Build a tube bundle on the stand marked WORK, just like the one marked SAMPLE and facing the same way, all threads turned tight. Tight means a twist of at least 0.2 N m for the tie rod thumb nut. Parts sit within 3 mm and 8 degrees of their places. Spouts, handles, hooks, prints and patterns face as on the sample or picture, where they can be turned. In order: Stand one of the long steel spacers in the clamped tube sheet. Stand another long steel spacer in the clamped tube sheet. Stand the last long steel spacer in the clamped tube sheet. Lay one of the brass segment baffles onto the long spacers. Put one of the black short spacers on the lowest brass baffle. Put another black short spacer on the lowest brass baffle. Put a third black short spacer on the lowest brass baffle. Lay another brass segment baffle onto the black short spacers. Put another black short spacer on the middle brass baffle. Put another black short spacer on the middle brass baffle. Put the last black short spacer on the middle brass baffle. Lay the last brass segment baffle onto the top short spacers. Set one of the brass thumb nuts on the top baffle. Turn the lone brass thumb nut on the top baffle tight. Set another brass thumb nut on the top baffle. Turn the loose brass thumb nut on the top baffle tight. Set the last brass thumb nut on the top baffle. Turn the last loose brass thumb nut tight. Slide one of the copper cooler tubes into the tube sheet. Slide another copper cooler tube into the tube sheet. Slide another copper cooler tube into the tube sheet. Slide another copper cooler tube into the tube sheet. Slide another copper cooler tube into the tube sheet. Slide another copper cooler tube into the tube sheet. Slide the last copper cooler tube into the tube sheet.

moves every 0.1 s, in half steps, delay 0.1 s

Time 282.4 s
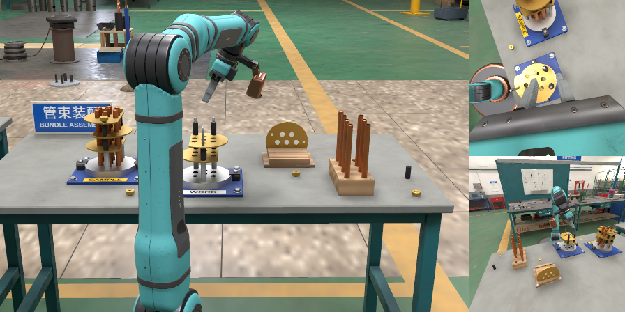C518 R478596699456589508511497599036

R637452497508460491500
R643464496508456489500
R645472496508454487500
R647480494510454488500
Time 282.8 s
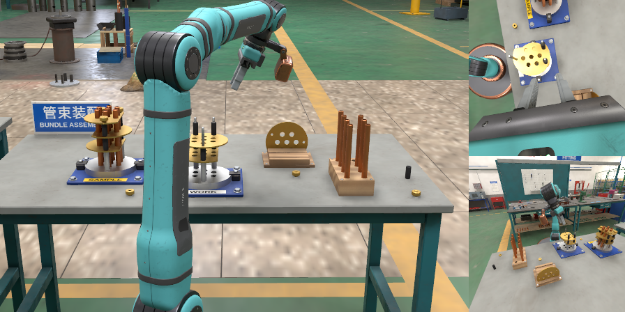C518 R499588699458591503491493599036

R647488494510452488500
R649494495510452488500
R649502497508452487500
R649508497508452487500
